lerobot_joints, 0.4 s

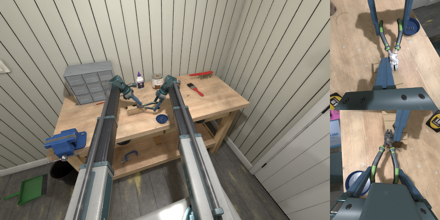R joints 12 153 173 29 -89 -88, 788 -207 943, 11 47 -88, 97 -24 0, 77. L joints -10 200 233 33 -91 -93, 841 -108 952, -12 -53 -84, -97 24 -1, 0. Torso joints 662. Camera 38 -28 1618, 69 -24 -68, -33 -94 0
{"right_j1.pos": 11.8, "right_j2.pos": 153.2, "right_j3.pos": 172.9, "right_j4.pos": 28.9, "right_j5.pos": -89.1, "right_j6.pos": -88.4, "right_grip.pos": 97, "left_j1.pos": -10.5, "left_j2.pos": 200.2, "left_j3.pos": 233.5, "left_j4.pos": 33.0, "left_j5.pos": -91.4, "left_j6.pos": -93.2, "left_grip.pos": 0, "t1.pos": 662.4}

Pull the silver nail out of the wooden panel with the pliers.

{"right_j1.pos": 12.2, "right_j2.pos": 152.7, "right_j3.pos": 172.5, "right_j4.pos": 30.4, "right_j5.pos": -88.9, "right_j6.pos": -88.9, "right_grip.pos": 85, "left_j1.pos": -10.8, "left_j2.pos": 200.2, "left_j3.pos": 233.5, "left_j4.pos": 31.9, "left_j5.pos": -91.4, "left_j6.pos": -93.0, "left_grip.pos": 0, "t1.pos": 661.5}
